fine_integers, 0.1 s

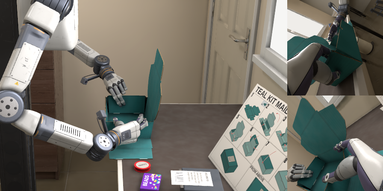R 319 -133 80, 0 100 -8, 99 1 11, 82, tips 20 2 126, 24 97 126, 8 99 126, -10 42 59, -21 41 53. L 302 106 50, 50 -37 -78, 0 90 -43, 17, tips 13 -32 123, 23 -63 125, 7 -64 126, -10 -43 56, -22 -42 51. Base. Camera 240 -1583 720, 9 93 -35, 100 -8 3
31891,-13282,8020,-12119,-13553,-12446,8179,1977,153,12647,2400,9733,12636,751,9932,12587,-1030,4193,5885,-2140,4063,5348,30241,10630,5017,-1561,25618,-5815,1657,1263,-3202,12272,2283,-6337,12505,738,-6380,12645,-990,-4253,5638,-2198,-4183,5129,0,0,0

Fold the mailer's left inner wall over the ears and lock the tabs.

31979,-13251,7860,-12131,-13554,-12450,8328,1499,-32,12583,2396,9801,12619,617,9912,12594,-1010,4177,5915,-2048,4057,5414,30214,10438,4998,-1496,25733,-5508,171,2122,-5716,11362,2148,-4797,11894,526,-4547,11708,-1005,-4190,5666,-2164,-4185,5121,1,-10,0
